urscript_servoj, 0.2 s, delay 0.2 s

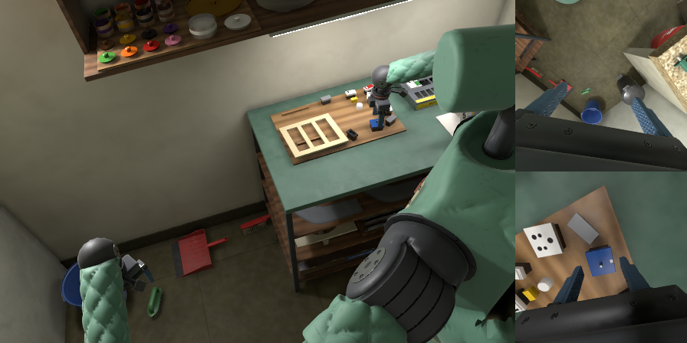R joints 16 80 -47 103 72 -63 -22, 556 -635 886, 0 0 -100, -71 71 0, 62. L joints 28 68 -30 113 72 -97 32, 648 499 1094, 0 0 -100, 0 100 0, 110. Torso joints 886. Base. Camera 16 539 2076, 49 -43 -76, -76 -64 -12
servoj([0.2841, 1.4042, -0.8140, 1.8020, 1.2617, -1.0999, -0.3923]) # right
rq_move(112) # right
servoj([0.4919, 1.1832, -0.5281, 1.9648, 1.2530, -1.6929, 0.5639]) # left
rq_move(0) # left
set_torso([0.886])
set_base([0.000, 0.000, 0.0000])

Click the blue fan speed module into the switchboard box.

servoj([0.2751, 1.3791, -0.8219, 1.7791, 1.2336, -1.0845, -0.3903]) # right
rq_move(205) # right
servoj([0.4914, 1.1839, -0.5278, 1.9656, 1.2533, -1.6924, 0.5643]) # left
set_base([0.000, 0.000, 0.0002])
